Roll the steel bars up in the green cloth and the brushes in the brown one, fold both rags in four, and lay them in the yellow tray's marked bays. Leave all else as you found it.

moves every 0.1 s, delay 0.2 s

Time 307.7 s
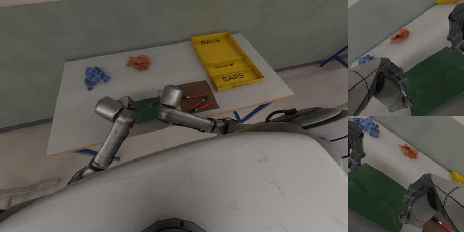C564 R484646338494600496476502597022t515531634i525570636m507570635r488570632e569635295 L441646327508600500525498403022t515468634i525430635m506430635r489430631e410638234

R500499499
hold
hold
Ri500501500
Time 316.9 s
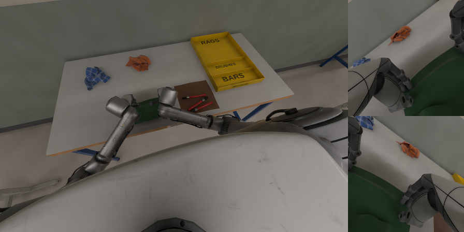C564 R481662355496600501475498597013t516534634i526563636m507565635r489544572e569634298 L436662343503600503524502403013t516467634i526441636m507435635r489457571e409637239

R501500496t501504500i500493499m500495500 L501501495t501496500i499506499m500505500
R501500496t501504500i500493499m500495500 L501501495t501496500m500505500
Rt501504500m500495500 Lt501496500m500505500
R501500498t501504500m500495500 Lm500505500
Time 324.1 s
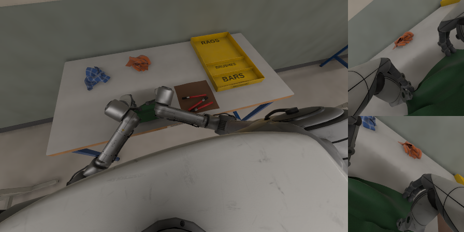C564 R477662355497600499476500597050t513518634i526584636m507584635r489543571e565634300 L437657340501600509524509403000t517459635i526448635m506449634r489453560e409637235

Lt506457476
Rt500502500i500497500m500499501 Lt506457476
R501501498t501505500i500494500m500496501 Lt506457476
R501501497 Lt506457476
R501501496t501505500i499494500m500495500 Lt506457476
R502502496t501505500i500494500m500495500 Lt506457476
R502502496i500494500m500495500 Lt506457476
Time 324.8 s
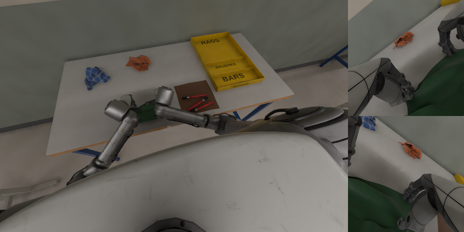C564 R477662354497600500476500597042t514521634i526578636m507580635r489543571e565634299 L437656340501600509524509403000t517459635i526448635m506449634r489453560e409637235

R501501496t501504500i500493500m500495500 Lt506457476
R501501497t501504500i500493500m500495500 Lt506457476
R501501497t501504500i500493500m500495500 Lt506457476
R502501496t501505500i500493499m500495500 Lt506457476
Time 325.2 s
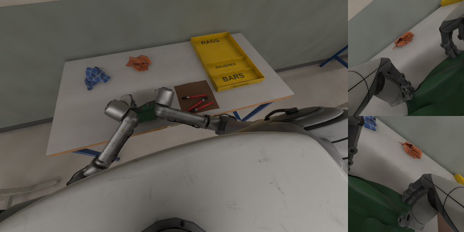C564 R477662353497600499475500597030t515526634i526571636m507574635r489543571e565634299 L437656340501600509524509403000t517459635i526448635m506449634r489453560e409637235

R502502496t501505500i500493499m500495500 Lt506457476
R502501496t501505500i500494500m500495500 Lt506457476
R501501496t501505500i500496500m500495500 Lt506457476
R501501497t501505500i500495500m500495500 Lt506457476
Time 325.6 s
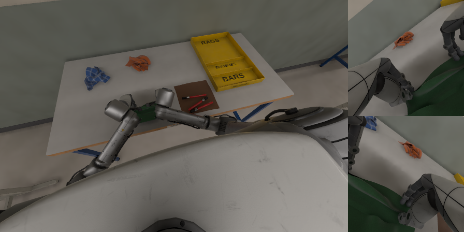C564 R477662352497600499475500597018t515531634i526562635m507568635r489543571e566634298 L437656340501600509524509403000t517459635i526448635m506449634r489453560e409637235

R501501497t501505500i500494500m500495500 Lt506457476
R501501496t501505500m500495500 Lt506457476
R501502496t501505500i499494499m500495500 Lt506457476
R501502497t501505500m500495500 Lt506457476
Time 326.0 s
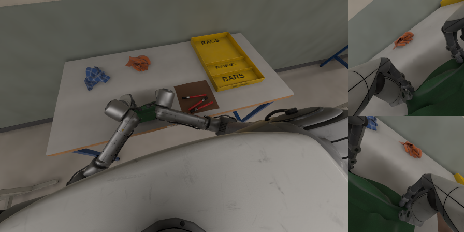C564 R478662351497600499476500597007t516536634i526557636m507562635r489543571e566635297 L437656340501600509524509403000t517459635i526448635m506449634r489453560e409637235

R501501497t501505500m500495500 Lt506457476
Rt501505500m500495500 Lt506457476
Rt501506500m500495500 Lt506457476
Rt500503499i499498499m500499499 Lt506457476
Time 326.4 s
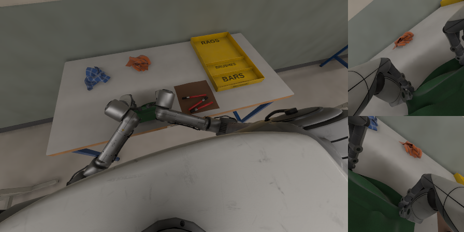C564 R478662350497600499476500597000t517540635i526554636m507556635r489543571e566635297 L437656340501600509524509403000t517459635i526448635m506449634r489453560e409637235

Rt502520492i497489496m499491495r500500498 Lt506457476
Rt505536483i494481492m498484491r500500497 Lt506457476
Rt506545475i492477488m497479487r500500497 Lt506457476
Rt506544476r500500497 Lt506457476
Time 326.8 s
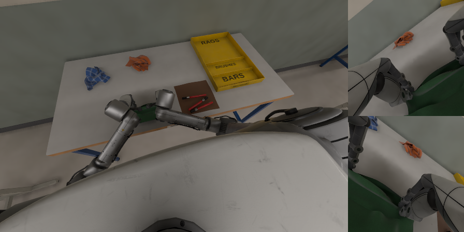C564 R478662350497600499475500597000t517542635i526553636m508555635r489543570e566635297 L437656340501600509524509403000t517459635i526448635m506449634r489453560e409637235

Rt506544475r500500497 Lt506457476
Rt506543476r500500497 Lt506457476
Rt506543476r500501497 Lt506457476
R501500499501500500500t506543476r500501497 Lt506457476
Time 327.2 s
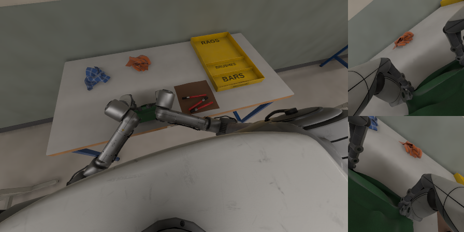C564 R478662350497600499475500597000t517543635i526553635m506553635r489543566e566635297 L437656340501600509524509403000t517459635i526448635m506449634r489453560e409637235

R502498499t506543476r500501497 Lt506457476
R503495499502500501500t506543476r500501497 Lt506457476
R503492499503500501500t506543476 Lt506457476
R503491499503500501500t506543476r500501498 Lt506457476
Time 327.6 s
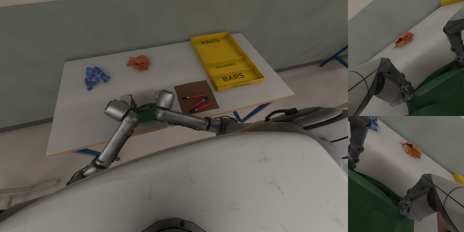C564 R478662350497600500475499597000t517543635i526553635m506553635r489544563e567635296 L437656340501600509524509403000t517459635i526448635m506449634r489453560e409637235

R503491498503500501500t506543476r500502499 Lt506457476
R502492499503500501500t506543476 Lt506457476
R502493499503500500500t506543476 Lt506457476
R502494499502500500500t506543476 Lt506457476
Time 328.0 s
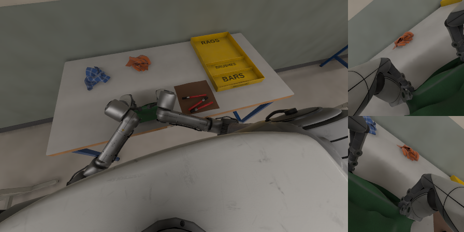C564 R479658350495600505475494597000t517543635i526553636m506553635r489546560e568635296 L437656340501600509524509403000t517459635i526448635m506449634r489453560e409637235

R502496499502500500500t506543476 Lt506457476
Rt506542476 Lt506457476
R501499499t506542476 Lt506457476
Rt506543476 Lt506457476
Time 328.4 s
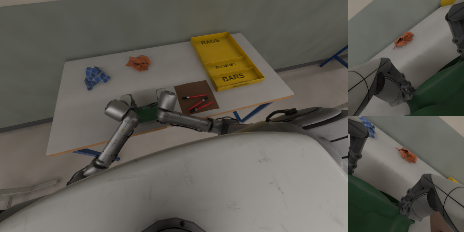C564 R479656350495600508475491597000t517543635i527553636m506553635r489547560e568635296 L437656340501600509524509403000t517459635i526448635m506449634r489453560e409637235

Rt506543476 Lt506457476
R501499499t506543476 L500498499501500500500t506457476
R502497498501500501500t506542476 L500497497t506457476
R503495496502500501500t506542476 L500495494502500501500t506457476
R504493493503500501500t506543476 L501493491504500501500t506457476
R506491491505500501500t506543476 L501492488505500501500t506457476
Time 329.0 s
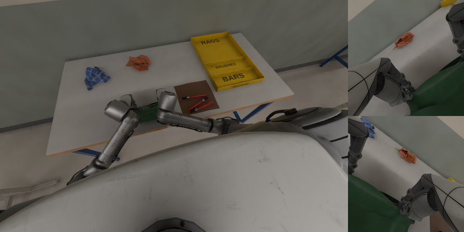C564 R480656349494599509476490596000t517543635i527553636m506553635r489547560e569635295 L437656340501599510524509404000t517459635i526448635m506449634r489453560e409637234

R507491490505500501500t506543476e509500496 L502491486505500502500t506457476
R507492489506500501500t506542476e510500495 L502491486506500502500t506457476
R507493488506500501500t506542476e510501492 L501493486506500502500t506457476
R506494486507500501500t506542476e510502489 L501494485506500502500t506457476
